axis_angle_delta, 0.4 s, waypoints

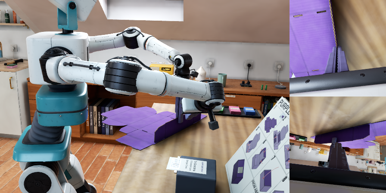R 521 -190 972, 0 82 -57, -100 0 0, 0. L 532 -39 900, 0 0 -100, 65 -76 0, 2. Base. Camera 177 -1194 1350, 16 95 -28, 99 -16 2

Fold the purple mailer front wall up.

right position: 0.0 0.0 0.0
left position: 4.7 1.8 -0.1; rotation: 0.00 -0.01 1.00 26.4; gripper: 0.0
